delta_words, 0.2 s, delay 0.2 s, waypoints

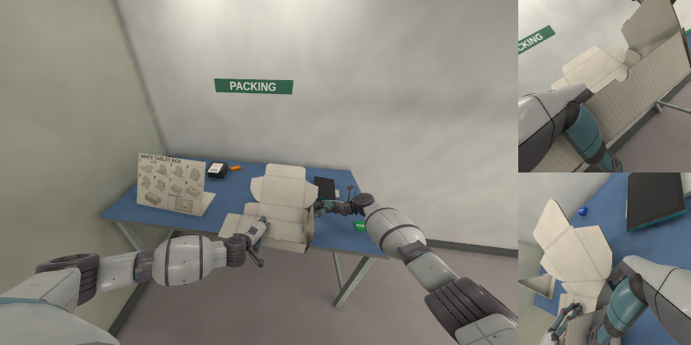R 255 674 592, -94 22 -27, -8 62 78, 117, tips 23 -9 151, 29 127 154, 6 130 155. L 13 759 513, 16 92 36, -39 39 -83, 119, tips 22 9 152, 30 -130 153, 6 -130 155. Base. Head 17 36. Camera 1551, 0 58 81, 100 0 0

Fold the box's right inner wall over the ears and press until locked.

R left 26 up 8 near 32 tipaway 2 cw 7 tipleft 3 open 1t501500500i501503499m500500500 L left 2 down 10 near 2 tipnear 3 tipleft 1 close 16t500499500i500499500m500517502 B500500500 E498501
